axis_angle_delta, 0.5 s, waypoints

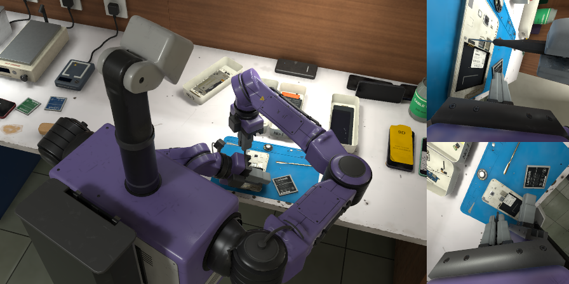R 466 30 100, 0 0 -100, -44 -90 0, 7. L 442 -57 34, 57 -67 -47, 23 -42 88, 0. Base. Camera -346 -445 1165, 54 39 -75, 58 -81 0

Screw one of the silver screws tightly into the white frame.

right position: 0.0 -0.2 0.0; rotation: 0.00 0.00 1.00 72.6; gripper: 0.0
left position: 0.0 0.0 0.0
base: 0.0 0.0 0.0
